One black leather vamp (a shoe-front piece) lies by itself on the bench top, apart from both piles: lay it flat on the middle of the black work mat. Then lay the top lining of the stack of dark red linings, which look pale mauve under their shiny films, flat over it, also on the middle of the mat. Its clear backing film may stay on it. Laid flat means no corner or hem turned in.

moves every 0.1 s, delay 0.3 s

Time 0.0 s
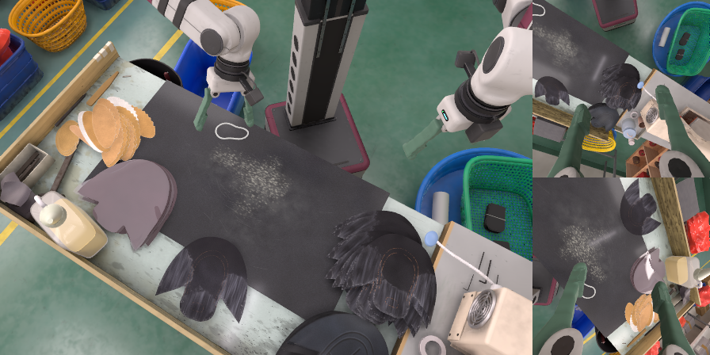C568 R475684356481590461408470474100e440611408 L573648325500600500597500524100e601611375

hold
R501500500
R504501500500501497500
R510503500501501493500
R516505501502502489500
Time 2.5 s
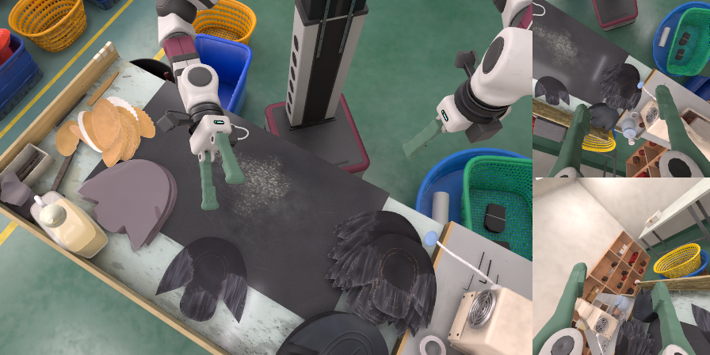C568 R478649302518501402452587492100e451656413 L573648325500600500597500524100e601611375

R474526495510515519500
R479530497513512518500
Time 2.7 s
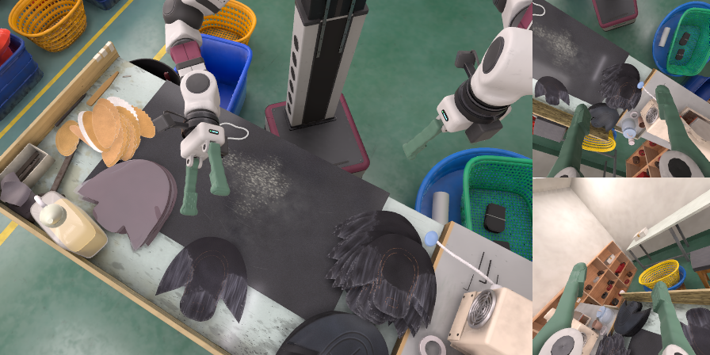C568 R470651299504502400440580499100e454659412 L573648325500600500597500524100e601611375

R484533499515509517500
R489535501517506516500
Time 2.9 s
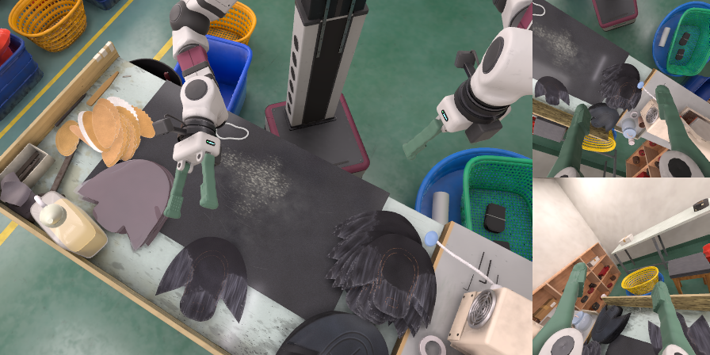C568 R464656297491507401430570511100e457663411 L573648325500600500597500524100e601611375

R494535502518503514500
R498535503519501513500
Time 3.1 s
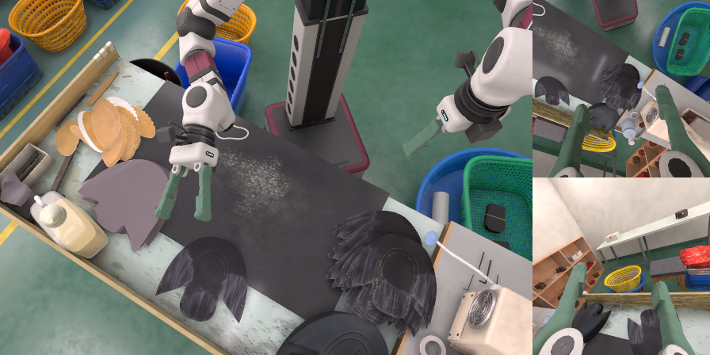C568 R459663297482516403423559524100e460666409 L573648325500600500597500524100e601611375

R502534505519499512500
R506532506518496511500
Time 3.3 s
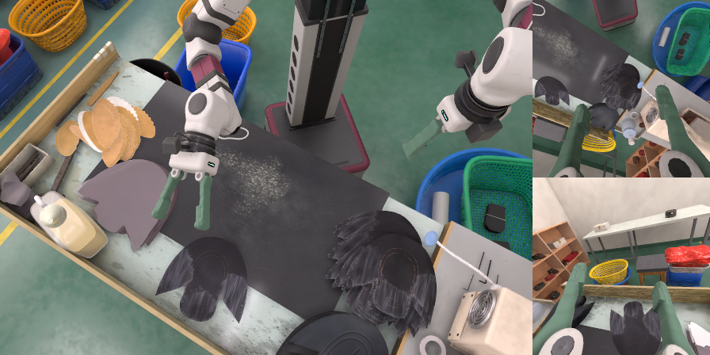C568 R457671297476526407418546534100e463668408 L573648325500600500597500524100e601611375

R508529506517494509500
R508526506515494507500
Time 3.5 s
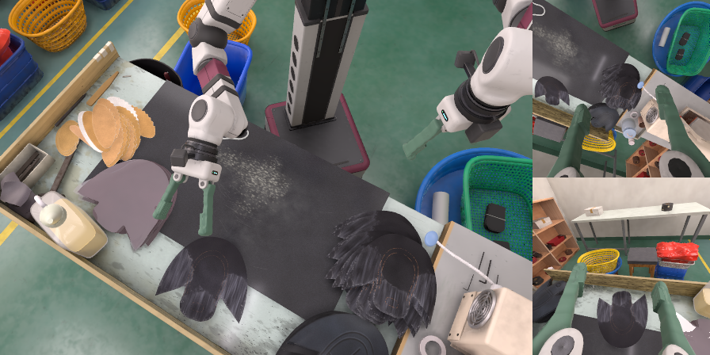C568 R457679298473537411414532540100e466670407 L573648325500600500597500524100e601611375

R509523506514494506500
R509520505512494505500
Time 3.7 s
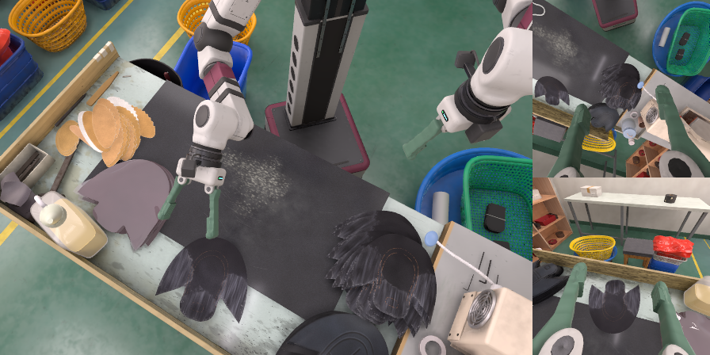C568 R459686299473546416411520540100e469672406 L573648325500600500597500524100e601611375

R509516505510494504500
R507512504507495503500
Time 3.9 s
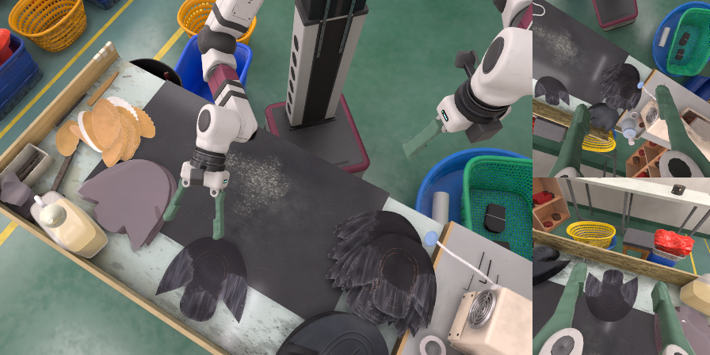C568 R461692300474554420408511537100e471673405 L573648325500600500597500524100e601611375

R505508503505496502500
R503505502503498501500
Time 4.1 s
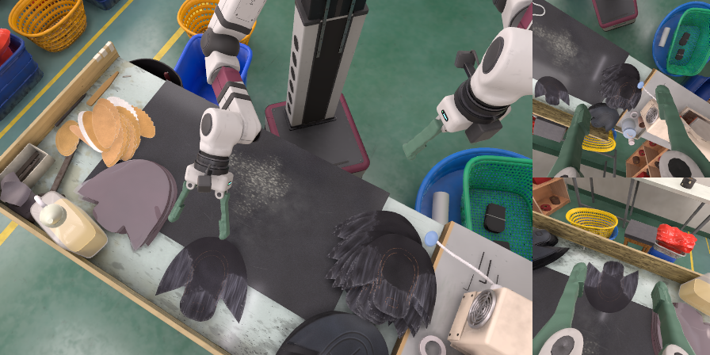C568 R463696301476560424406505534100e473674404 L573648325500600500597500524100e601611375

R502501501
R501500500501500500500
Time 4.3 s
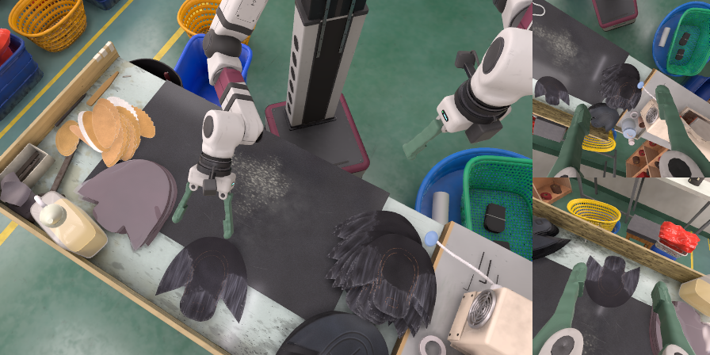C568 R464698302477563426405501530100e474674403 L573648325500600500597500524100e601611375

hold
hold
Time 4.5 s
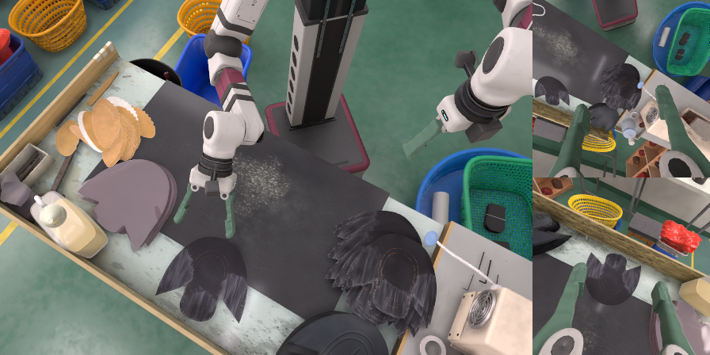C568 R465699303478564427404500529100e474674403 L573648325500600500597500524100e601611375

hold
R499503501e499503501 L500503501e500504500
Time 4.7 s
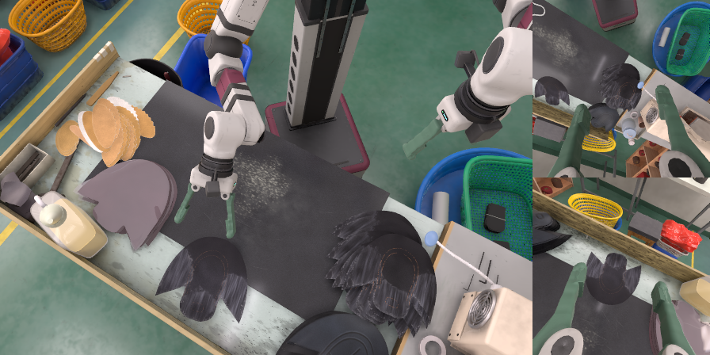C568 R465699302478565427404500529100e475675403 L573648325500600500597500524100e601611375

R500509501e499509501 L500509501e500510500
R500516500e499516501 L500516500e500516500
R500522499e500521501 L500523500e500522500
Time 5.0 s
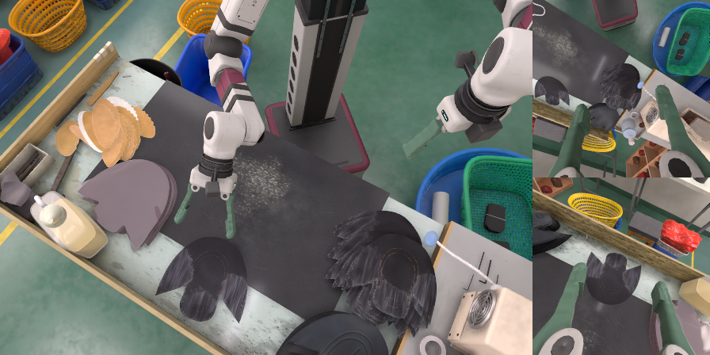C568 R465699302478565427404500529100e474674403 L573648325500600500597500524100e601611375

R500527499e502523501 L500527500e500527500
R500524500e501522501 L500524500e500524500
